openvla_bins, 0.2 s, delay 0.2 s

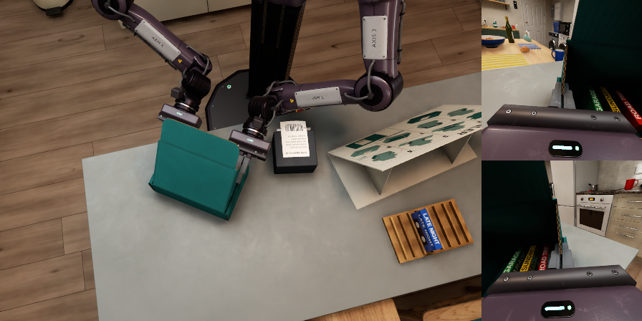R -207 -26 1025, -39 91 -13, -92 -37 15, 2. L -11 48 998, -35 93 -14, -94 -34 10, 2. Base. Camera 1075, 0 -32 -95

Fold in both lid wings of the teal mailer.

128 128 128 128 128 128 1 127 129 128 128 128 128 1 128 128 128
